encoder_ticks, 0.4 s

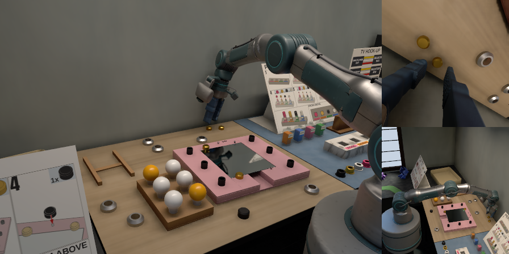R joints 5 70 40 16 69 -42, 805 0 49, 5 25 -97, -53 83 19, 37. Torso joints 114. Base. Camera -226 569 514, 83 -40 -39, -42 -91 4
2101,2845,2499,2229,2834,1574,37,114,0,0,2048

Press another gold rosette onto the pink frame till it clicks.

2102,2872,2505,2233,2804,1564,37,114,0,0,2048
